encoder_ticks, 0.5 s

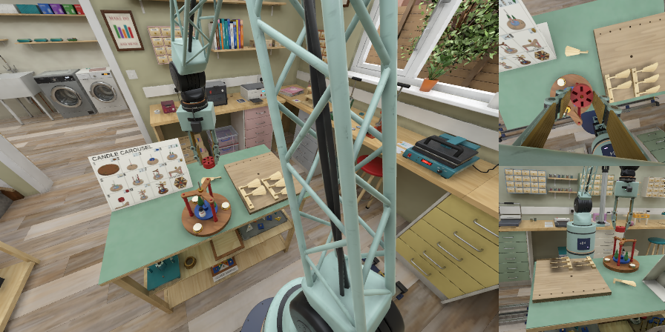R joints -9 21 114 -2 45 32, 667 93 298, 1 -3 -100, -36 -93 2, 55. Torso joints 180. Base. Camera 57 174 758, 69 -32 -65, -42 -91 0
1944,2290,3342,2023,2557,2410,55,180,0,0,2048

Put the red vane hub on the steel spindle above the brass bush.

1869,2257,3411,2043,2522,2441,46,180,0,0,2048
